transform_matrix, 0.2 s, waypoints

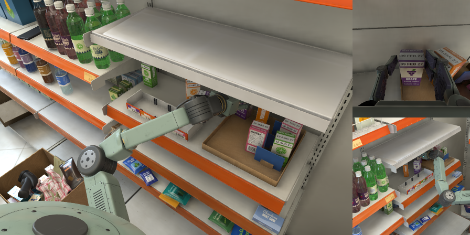R 829 -222 861, 79 -53 -30, -55 -83 0, 62. Base. Camera 70 -172 1417, 72 19 -67, 22 -97 -4
matrix: 0.250 -0.555 0.793 0.829 -0.164 -0.832 -0.530 -0.222 0.954 0.003 -0.299 0.861; gripper: 0.062
base: 0.000 0.000 0.000

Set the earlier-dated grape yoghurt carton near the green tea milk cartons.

matrix: 0.249 -0.555 0.794 0.833 -0.164 -0.832 -0.530 -0.225 0.955 0.002 -0.298 0.858
